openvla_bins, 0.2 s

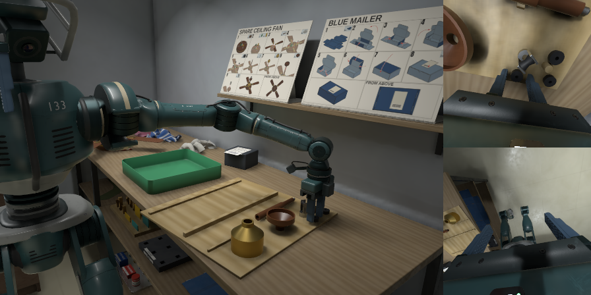R -324 -49 372, -1 96 26, -81 15 -57, 110. L 282 205 958, 0 96 26, 73 -18 66, 40. Base. Camera 477, 1 -96 -26

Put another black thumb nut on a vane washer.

128 128 128 128 128 128 255 128 131 129 128 128 128 93 128 128 128
